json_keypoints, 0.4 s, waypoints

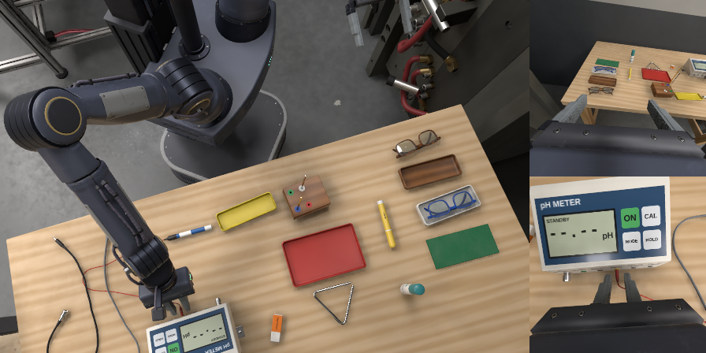R 225 -656 30, 31 -39 -87, -78 -63 0, 22. L 446 76 241, 56 -68 -47, -76 -64 2, 110. Camera 396 -542 1022, -10 25 -96, 93 36 0
{"right": {"points": [187.0, -609.6, 134.3, 241.0, -642.8, 30.2, 208.1, -669.4, 30.3]}, "left": {"points": [378.7, 157.9, 297.1, 396.2, 34.3, 241.9, 495.7, 118.1, 239.1]}}

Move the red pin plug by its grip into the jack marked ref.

{"right": {"points": [187.3, -609.5, 134.6, 232.6, -649.5, 30.5, 216.8, -662.3, 30.5]}, "left": {"points": [378.7, 158.0, 296.9, 396.3, 34.4, 241.8, 495.7, 118.1, 239.1]}}
